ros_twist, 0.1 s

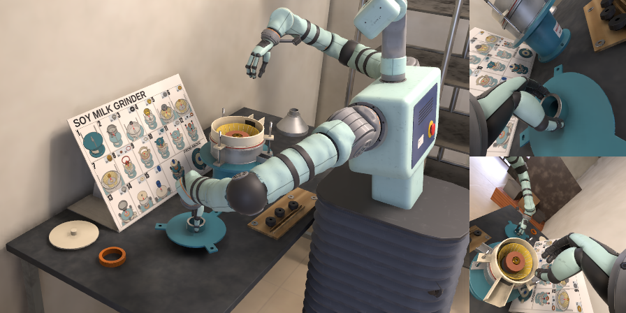R 517 -100 386, 4 17 -99, 17 97 17, 22, tips 13 22 104, 18 57 106, 3 56 105. L 457 307 57, 0 0 -100, -57 82 0, 46, tips 13 -9 105, 18 -68 105, 3 -68 105. Base. Camera -315 1410 978, 45 -76 -46, -85 -53 5

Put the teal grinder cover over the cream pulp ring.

right_twist: {linear: {x: 0.002, y: 0.004, z: -0.001}, angular: {x: 0.00, y: 0.00, z: 0.00}}
right_gripper: {position: 0.022}
right_thumb: {thumb_x: 0.000, thumb_y: 0.000, thumb_z: 0.000}
right_index: {index_x: 0.000, index_y: 0.000, index_z: 0.000}
right_middle: {middle_x: 0.000, middle_y: 0.000, middle_z: 0.000}
left_twist: {linear: {x: 0.000, y: -0.011, z: 0.148}, angular: {x: -0.01, y: 0.01, z: -0.10}}
left_gripper: {position: 0.031}
left_thumb: {thumb_x: 0.000, thumb_y: 0.000, thumb_z: 0.000}
left_index: {index_x: 0.000, index_y: 0.000, index_z: 0.000}
left_middle: {middle_x: 0.000, middle_y: 0.000, middle_z: 0.000}
cmd_vel: {linear: {x: 0.000, y: 0.000}, angular: {z: 0.00}}
